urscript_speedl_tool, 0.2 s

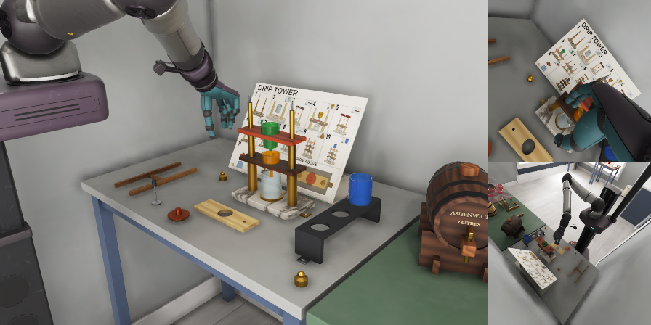R -74 297 1034, 6 100 1, 46 -4 88, 58, tips 15 10 125, 24 83 126, 6 84 126, -10 40 65, -22 39 59. Base. Camera 526, -1 36 93, 100 4 0

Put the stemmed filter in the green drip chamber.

speedl(in_tool([0.210, -0.049, 0.103, -0.07, 0.10, -0.51]), a=5)
rq_move(101)
set_thumb([0.000, 0.000, 0.000])
set_index([-0.005, 0.001, 0.000])
set_middle([0.000, 0.000, 0.000])
set_ring([0.000, 0.000, 0.000])
set_little([0.000, 0.000, 0.000])
set_base([0.000, 0.000, 0.00])
